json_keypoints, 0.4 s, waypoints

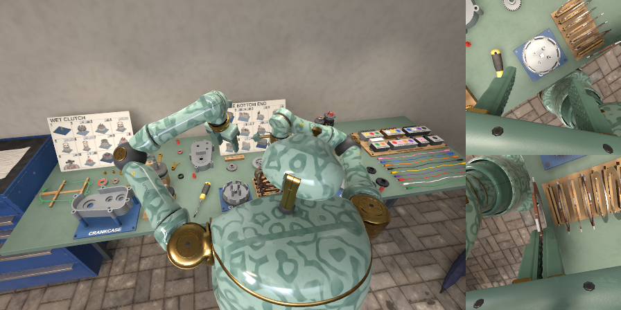R 387 -90 244, -14 7 -99, 98 -10 -15, 2. L 421 92 365, 25 -23 -94, -70 -71 -1, 63. Base. Camera -191 174 865, 74 -12 -67, -17 -99 -1
{"right": {"points": [404.6, -98.5, 362.9, 376.6, -89.1, 246.1, 398.2, -91.3, 242.8]}, "left": {"points": [391.0, 119.9, 477.4, 391.6, 62.4, 364.1, 450.2, 121.7, 365.0]}, "base": [0.0, 0.0, 0.000]}

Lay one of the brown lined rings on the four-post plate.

{"right": {"points": [481.2, -76.7, 374.0, 415.4, -37.1, 281.2, 431.2, -42.2, 270.0]}, "left": {"points": [391.2, 120.3, 477.3, 391.8, 62.6, 364.1, 450.4, 121.9, 364.9]}}
